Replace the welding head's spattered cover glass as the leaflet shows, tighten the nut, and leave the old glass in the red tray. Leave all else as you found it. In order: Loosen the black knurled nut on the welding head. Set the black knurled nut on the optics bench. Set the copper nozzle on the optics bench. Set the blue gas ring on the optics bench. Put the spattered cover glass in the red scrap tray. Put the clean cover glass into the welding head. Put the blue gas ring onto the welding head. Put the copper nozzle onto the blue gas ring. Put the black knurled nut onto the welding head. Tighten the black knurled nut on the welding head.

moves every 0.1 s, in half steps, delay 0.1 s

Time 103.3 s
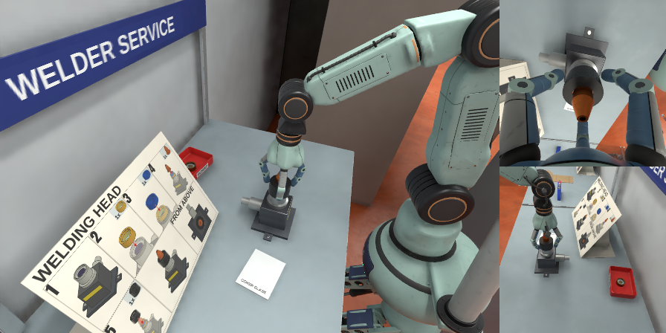C540 R524632391500600500586500449064t500460647i535520647m465520646e600528383

R500500500500470500500t500505500i495497500m504498500
R500500500500490500500t500505500i495497500
Rt500501499i498498499m503499499
Rt500507498i491494497m511494497
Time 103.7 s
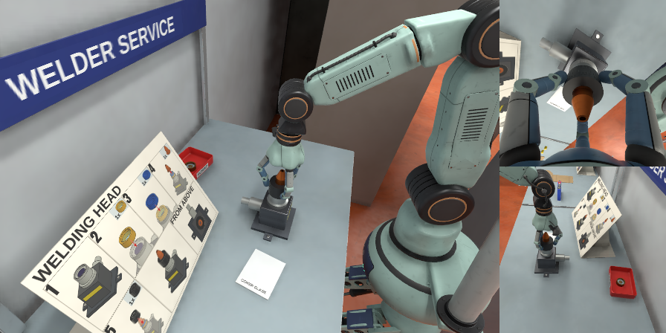C540 R524632391500600500595500470055t500465647i530519647m469517647e600528383

R500500500500506500500t500512496i484490494m518490494
R500500500500542500500t500516495i480487492m522488492
R500498500500582500500
R498498501500600500500m520488492
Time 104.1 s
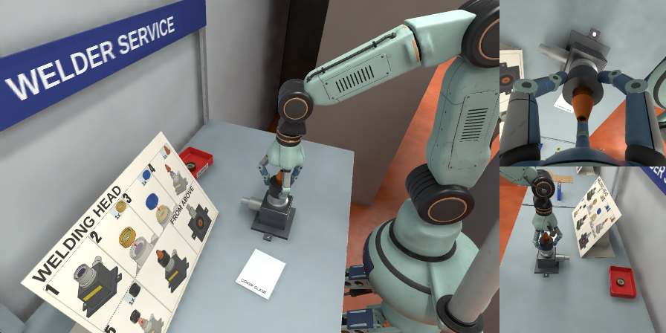C540 R524632391500600500587500450052t500466646i530517647m472516647e600528383

R499498503500604500500i479489492
R501498502500602500500m519488492
R500500500500602500500
R500498500501602502500
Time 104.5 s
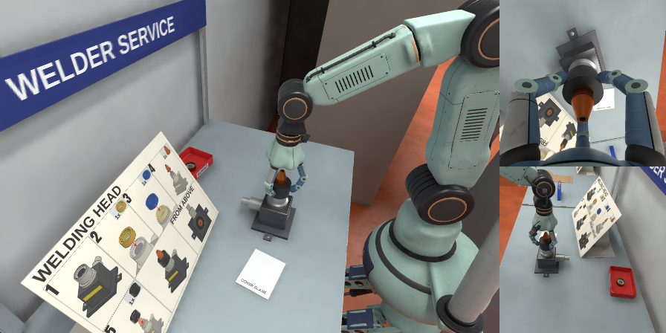C540 R524632391500600500526500403051t500466646i530517647m471516647e600528383

R500498500501602502500
R500500500498602501500
R500498500498602501500
R500498500500604500500
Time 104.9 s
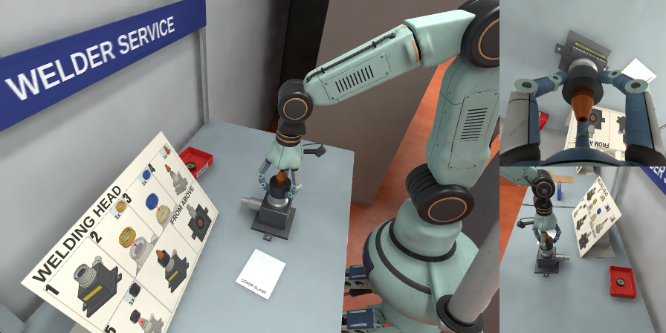C540 R524632391500600500451500413051t500466646i530517647m471516647e600528383

R500498500500604500500
R500498500498602501500
R500500500499602503500
R500500500501602502500
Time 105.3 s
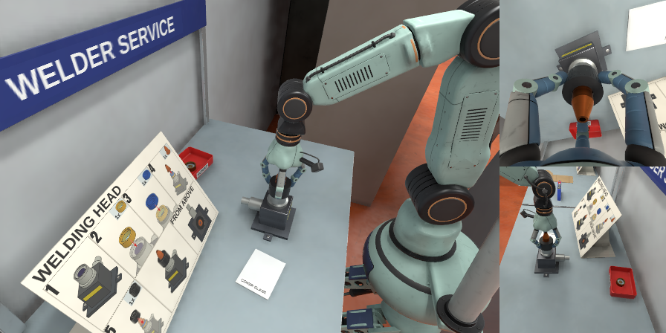C540 R524632391500600500403500474051t500466646i530517647m471516647e600528384

R500498500500602500500
R499498498498602501500
R499498498499602503500
R500498500501602502500
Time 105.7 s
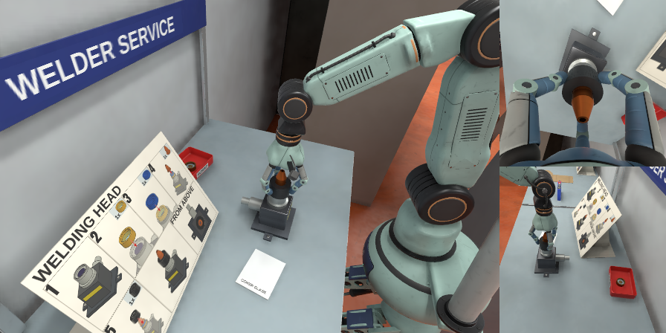C540 R524632391500600500413500549051t500466646i529517647m471516647e600528384

R499500498500602500500
R499500498498602501500
R500498500499604503500
R500498500501602502500
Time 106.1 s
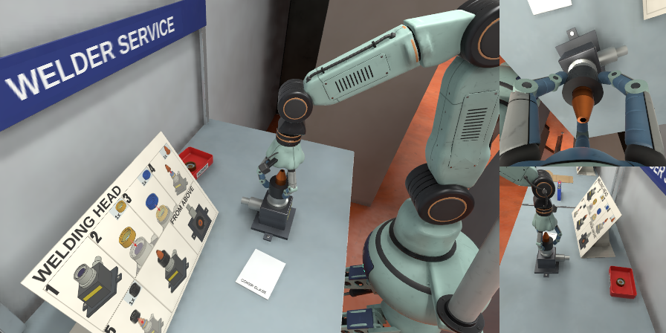C540 R524632391500600500472500596051t500466646i529518647m471516647e600528384

R499500498500602500500
R497498499500602500500
R498498501500604500500
R500500500501604502500
